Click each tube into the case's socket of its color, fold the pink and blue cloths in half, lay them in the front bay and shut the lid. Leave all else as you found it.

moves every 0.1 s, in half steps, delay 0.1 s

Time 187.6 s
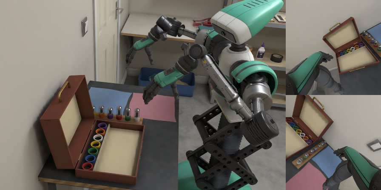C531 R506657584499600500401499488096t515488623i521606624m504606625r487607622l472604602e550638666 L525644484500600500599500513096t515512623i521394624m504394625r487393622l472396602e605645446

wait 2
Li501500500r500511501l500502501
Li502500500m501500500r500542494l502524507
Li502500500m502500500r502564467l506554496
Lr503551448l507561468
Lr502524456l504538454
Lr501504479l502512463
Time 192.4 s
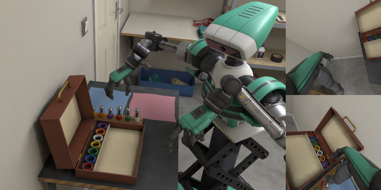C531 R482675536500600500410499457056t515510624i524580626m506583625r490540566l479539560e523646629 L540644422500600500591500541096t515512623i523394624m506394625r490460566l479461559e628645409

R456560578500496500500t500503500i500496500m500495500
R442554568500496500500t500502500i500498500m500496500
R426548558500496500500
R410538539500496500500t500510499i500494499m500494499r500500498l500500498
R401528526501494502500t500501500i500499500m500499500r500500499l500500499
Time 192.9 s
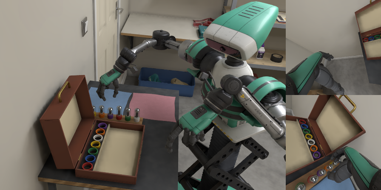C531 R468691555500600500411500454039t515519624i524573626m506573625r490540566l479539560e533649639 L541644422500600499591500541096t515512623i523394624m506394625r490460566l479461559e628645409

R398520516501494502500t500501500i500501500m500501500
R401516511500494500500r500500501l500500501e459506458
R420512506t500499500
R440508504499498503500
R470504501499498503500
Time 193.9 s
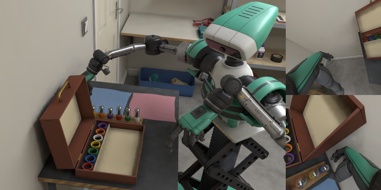C531 R438697560500600500414500449036t515521624i524572625m506572625r490540566l479539560e523652628 L540644422500600499591500541096t515512623i523394624m506394625r490460566l479461559e628646409

hold
R501498497
hold
R500498500
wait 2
R501518504
R500536507500502500500
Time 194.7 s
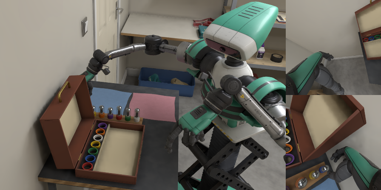C531 R438697560500600500414500449036t515521624i524572625m506572625r490540566l479539560e523652628 L540644422500600499591500541096t515512623i523394624m506394625r490460566l479461559e628646409

R499546506
R498548501
R502548499
R502540499
R501524502
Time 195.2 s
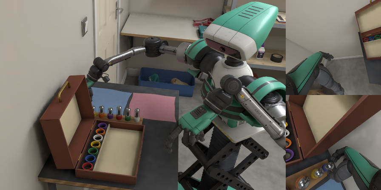C531 R438708561500600500414500449036t515521624i524572625m506572625r490540566l479539560e523655628 L540644422500600499591500541096t515512623i523394624m506394625r490460566l479461559e628646409

R501508502
hold
hold
Rt500505500i500495500m500495500
hold
Ri500495500m500495500
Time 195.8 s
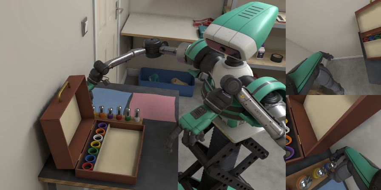C531 R438712561500600500414500449034t515522624i524572625m506572625r490540566l479539560e523656628 L540644422500600499591500541096t515512623i523394624m506394625r490460566l479461559e628646409

Rt500504500i500495500m500495500
Rt500504500i500495500m500495500
Ri500494500m500495500
Rt500501500i500498500m500499500
Rt501514496i499493498m500495497r500500498l500500499
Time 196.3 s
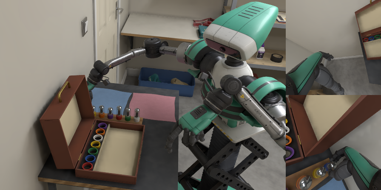C531 R438711561500600500414500449023t515526625i524564626m506564626r490540566l479539560e523656628 L540644422500600499591500541096t515512623i523394624m506394625r490460566l479461559e628646409

Rt503527490i498488495m500489494r500500497l501500497
Rt504535485i497483493m499485492
R500488500m499485493r500500497l501501497
R500466500i497481493m499484493r500500497l501500498
R500440500l500500498
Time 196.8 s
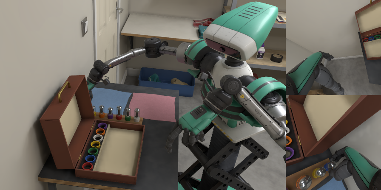C531 R438710561500600500414500450019t515530624i523565625m505563624r490540562l479540556e523655628 L540644422500600499591500541096t515512623i523394624m506394625r490460566l479461559e628646409

R500420500r500500497l500500498
R511412498
R527416496500502500500r500501497l500501498
R552438494500504500500
R581470491499508498500
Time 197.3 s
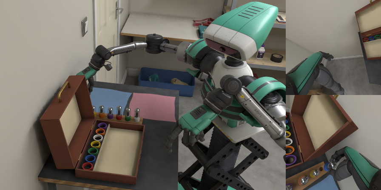C531 R442689561499600500413499450019t515530624i524564625m505563625r490540559l479540553e524651630 L540644422500600500591500541096t515512623i523394624m506394625r490460566l479461559e628646409

R598490487499508498500t503532486r500501498l500501498
R601498482502508499500
R591500463502510499500
R571500437499512498500r499502499
R543502413499510498500e459504460
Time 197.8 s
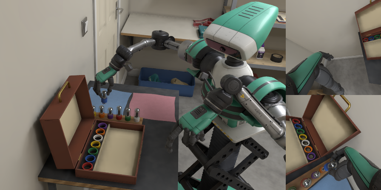C531 R466687554499600500409499458019t515530624i524564625m505563625r490541556l478541551e532648638 L541644422500600499591500541096t515512623i523394624m506394625r490460566l479461559e628646409

R511502403501510497500
R491500397502508499500
R482500396500508500500
R481500397500508500500
R482500399500508500500
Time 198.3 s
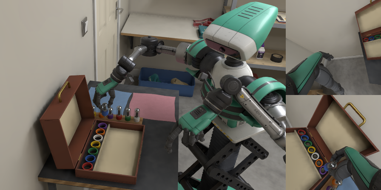C531 R467688528501600500406501466019t515530624i524564625m505563625r490543556l478542551e517650620 L540644422500600499591500541096t515512623i523394624m506394625r490460566l479461559e628646409

R482500399498508501500
R482500399498508501500
R482500399499510503500
R482500399499510503500
R480500400498508501500
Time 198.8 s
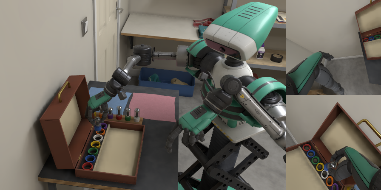C531 R462688500501600500403501474019t515530624i524564625m505563625r490543556l478542551e508651592 L540644422500600499591500541096t515512623i523394624m506394625r490460566l479461559e628646409

R480502400500508500500
R484518416501506502500
R491544444499504503500
R494562473
R496562493t502532487
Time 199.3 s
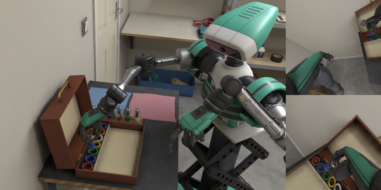C531 R459694479501600501402501480019t515530624i524564625m505563625r490543556l478542551e510651566 L541644422500600499591500541096t515512623i523394624m506394625r490460566l479461559e628646409

R498544501
R501520502
hold
hold
R500498500
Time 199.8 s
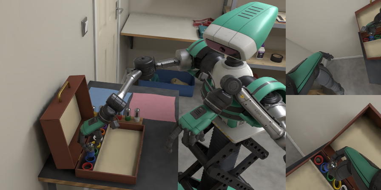C531 R458702478500600500402500480019t514530624i524564625m505563625r490543556l478542551e511655565 L540644422500600500591500541096t515512623i523394624m506394625r490460566l479461559e628646409

R497508499
R496522498
R496532498
R497534499
R500530500
R501524502
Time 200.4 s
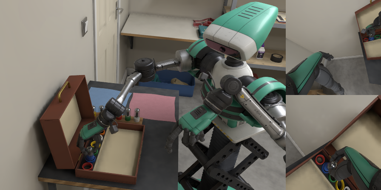C531 R458708478500600500402500480019t514530624i524564625m505563625r490543556l478542551e511657564 L540644422500600499591500541096t515512623i523394624m506394625r490460566l479461559e628646409

R501522502
R501530502
R501534502
R500532500t506533486i497483494
hold
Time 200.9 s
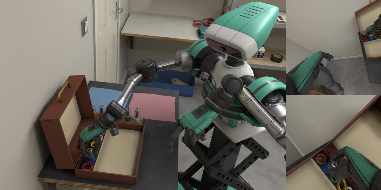C531 R458710478499600499402499480019t513530624i524563625m505563624r490543556l478542551e512659564 L541644422499600499591501541096t515512623i523394624m506394625r490460566l479461559e628646409

hold
R500514500
R500500500
R500496500
R500494500
hold
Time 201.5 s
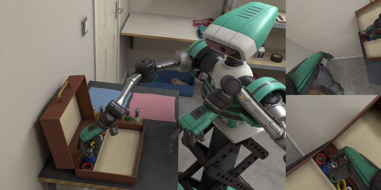C531 R458709478500600500402500480019t513529624i523564625m504563624r490543556l478542551e511658564 L540644422500600500591500541096t515512623i523394624m506394625r490460566l479461559e628646409

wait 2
Rt504526491i499486496m501488495
Rt501509498i500495499m500496499
Rt500499500i500501500m500501500
Ri499502500m499501500
Rt500499500i499502500m500502500
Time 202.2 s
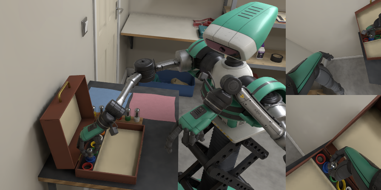C531 R457709478500600500402500480023t514527624i523565626m505564625r490543556l478542551e511658564 L540644422500600499591500541096t515512623i523394624m506394625r490460566l479461559e628646409

Rt500499500i499502500m500502500
Rt500495500i500505500m500506500r500499501l500499501
Rt501494500i501506500m501507500r500499502l501498503
Rt501496500m501505500r500498506l501498505
Rr500499504
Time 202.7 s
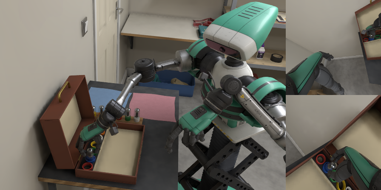C531 R458709478500600500402500480034t514522624i523571626m505571625r490542558l478540553e511658564 L540644422500600499591500541096t515512623i523394624m506394625r490460566l479461559e628646409

Rt501500500m501500500
Rr500498503l500500502
R500496500r500498503
R500476500r500499503l500500502
R501452502
R502436511r500501501l500500502
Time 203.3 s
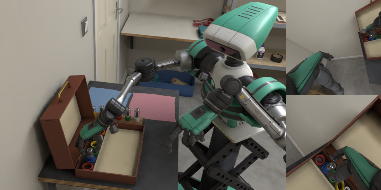C531 R457705478500600500402500480036t515521624i524572626m506572625r490539564l478539558e511657564 L540644422500600500591500541096t515512623i523394624m506394625r490460566l479461559e628646409

R505432521500498500500r500501501
R510454551500496500500r500501501l501500501
R516480584500492500500
R519494603499490498500r500500501
R520498607501490497500e504510616
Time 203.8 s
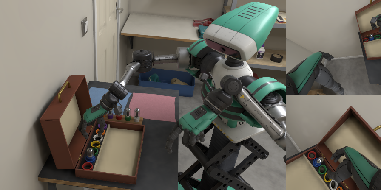C531 R460694491499600500403499476036t515521624i524572626m506572625r490540566l479539559e508652577 L540644422500600500591500541096t515512623i523394624m506394625r490460566l479461559e628646409

R521500606502490499500
R522500604502490499500
R522502604501490497500
R520500605499490498500
R521502606500490500500
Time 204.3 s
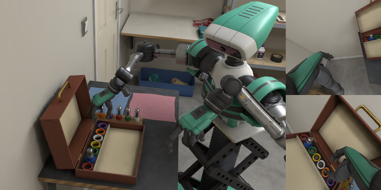C531 R466694519500600500406500467036t515521624i524572626m506572625r490540566l479539559e512653607 L540644422500600500591500541096t515512623i523394624m506394625r490460566l479461559e628645409

R521500606502490499500
R520500605501490497500
R514500602501490497500
R489504597502488499500
R460508587502488499500
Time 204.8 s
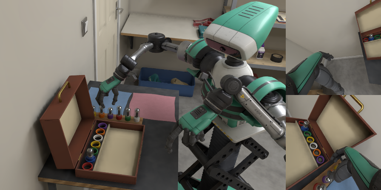C531 R470694547500600500409500458036t515521624i524572626m506572625r490540566l479539559e527650633 L541644422500600500591500541096t515512623i523394624m506394625r490460566l479461559e628645409

R432514561500490500500
R415516536500490500500
R422514517500492500500
R441510509500496500500
R469504504500498500500
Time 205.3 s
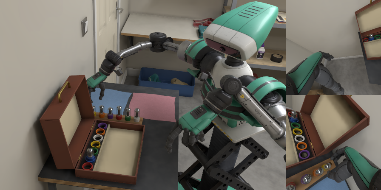C531 R452697559500600500413500450036t515521624i524572626m506572625r490540566l479539559e530650636 L540644422500600499591500541096t515512623i523394624m506394625r490460566l479461559e628645409

R491500501
hold
hold
R502518499
R501538497
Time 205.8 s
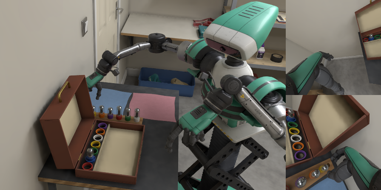C531 R449698560500600500414500450036t515521624i524572626m506572625r490540566l479539559e528651634 L541644422500600499591500541096t515512623i523394624m506394625r490460566l479461559e628645409

R502548499
R503550501
R502546499
R500542500501498502500
R500526500
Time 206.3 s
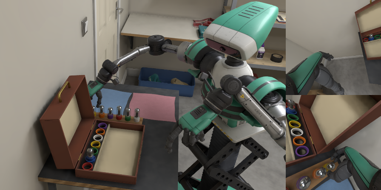C531 R449710559500600500414500449036t515521624i524572626m506572625r490540566l479539559e528654634 L540644422500600499591500541096t515512623i523394624m506394625r490460566l479461559e628645409

R501508502500500500500
R500498500
hold
Rt500503500i500496500m500497500
Rt500505500i500494500m500495500
Rt500505500i500494500m500495500
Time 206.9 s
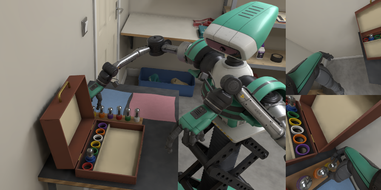C531 R449713559500600500414500449035t515522624i524572626m506572625r490540566l479539559e528655633 L540644422500600499591500541096t515512623i523394624m506394625r490460566l479461559e628645409

Rt500504500i500494500m500495500
Rt500504500i500494500m500495500
Rt500504500i500493500m500495500
Rt500501499i500498499m500499499
Rt501515496i499493497m500495497r500500498l500500499
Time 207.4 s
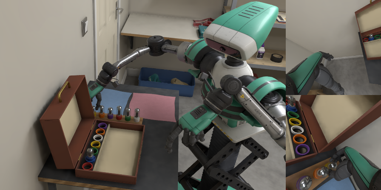C531 R449713559500600500414500449023t515526625i524563626m506565626r490540566l479539559e528655633 L540644422500600499591500541096t515512623i523394624m506394625r490460566l479461559e628645409

Rt503528490i498488495m500489495r500500497l500500497
Rt504535485i497483493m499485493
R500496500t505534486r500500497l501500497
R500478500i497482493m499484493r500500497
R500454500l501501498
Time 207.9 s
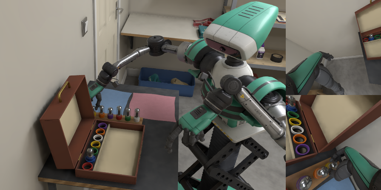C531 R449713559500600500414500449019t515529624i524563625m506564625r490540563l479539557e528655633 L540644422500600499591500541096t515512623i523394624m506394625r490460566l479461559e628645409

R500430500r500500497l500500498
R503416501e501474504
R518414498500502500500r500501497l500500498
R537424494500506500500
R565454489500510500500
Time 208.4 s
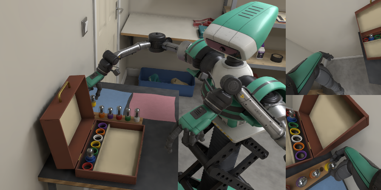C531 R451695559500600500414500449019t515529624i524563625m506564625r490540559l479540554e528650635 L540644422500600499591500541096t515512623i523394624m506394625r490460566l479461559e628645409

R584480482500512500500r500501498l500501499
R576496456500516500500
R555500429499518498500
R524502407501518497500r499502499l500501499
R496502399502516499500
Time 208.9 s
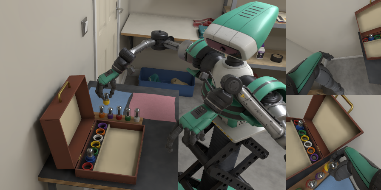C531 R469689550499600499408499461019t515529624i524563625m506564625r490541556l478541552e530649636 L541644422500600499591501541096t515512623i523394624m506394625r490460566l479461559e628645409

R481500397500514500500
R477500399500514500500e441502402
R479500401500514500500
R480500400501514502500
R479500398501514502500
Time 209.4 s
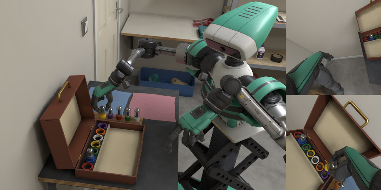C531 R465689523501600500403501474019t515529624i524563625m506564625r490543556l478542551e513651611 L540644422500600499591500541096t515512623i523394624m506394625r490460566l479461559e628645409

R480504403498514501500
R484528426498510501500
R490552453499506503500
R495560479
R499554496
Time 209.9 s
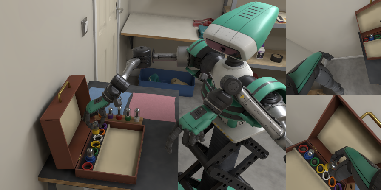C531 R460694501500600501401500485019t515529624i524563625m506564625r490543556l478542551e508653587 L540644422500600499591500541096t515512623i523394624m506394625r490460566l479461559e628645409

R499532503
hold
R501500502
hold
hold
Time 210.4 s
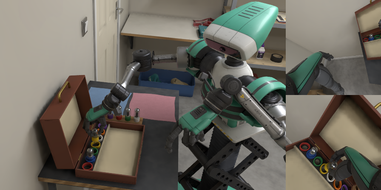C531 R460702500499600500401500485019t515529624i524563625m506564625r490543556l478542551e508656587 L540644422500600499591500541096t515512623i523394624m506394625r490460566l479461559e628645409

hold
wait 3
R501518502
R501534502
R500540500
R500536500
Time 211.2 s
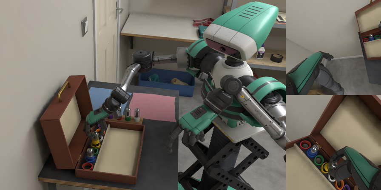C531 R460707501499600500401499485019t515529624i524563625m506564625r490543556l478542551e509657587 L540644422500600499591500541096t515512623i523394624m506394625r490460566l479461559e628645409

R502530499
R503524501
R501528502
R501534502
R501536502
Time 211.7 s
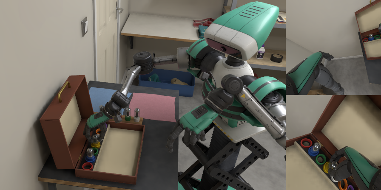C531 R460711500498600499401498485019t515529624i524562625m506564624r490543556l478542551e509659587 L541644422499600499591501541096t515512623i523394624m506394625r490460566l479461559e628645409

hold
R501534502502500496500
hold
R501530502
R501516502
R501500502
R501496502
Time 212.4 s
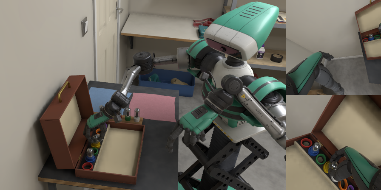C531 R460711500499600500401499485019t514529624i524562625m506564624r490543556l478542551e509660587 L541644422500600499591501541096t515512623i523394624m506394625r490460566l479461559e628646409

R501496502
hold
R500496500
hold
hold
Rt502517495i498491497m500492497 L496520493t500495501i501509501m500506500
